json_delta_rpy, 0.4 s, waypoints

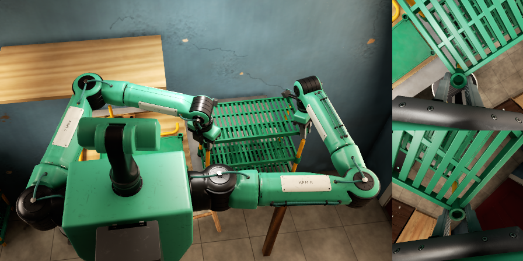R 351 -638 305, -13 -14 -98, 71 -71 0, 27. L 350 -260 303, 12 -10 -99, -71 -71 -1, 27. Base. Camera -507 -114 1363, 66 -9 -75, -13 -99 0

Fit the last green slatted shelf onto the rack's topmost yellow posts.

{"right": {"position": {"x": -5.9, "y": -2.4, "z": -5.2}, "rotation": {"roll": -0.1, "pitch": 0.3, "yaw": -0.3}, "grip": 0.00}, "left": {"position": {"x": -5.7, "y": -4.0, "z": -8.3}, "rotation": {"roll": 0.4, "pitch": -0.8, "yaw": -0.1}, "grip": 0.00}, "base": {"forward": 0.2, "left": -0.5, "turn_left": 0.0}}
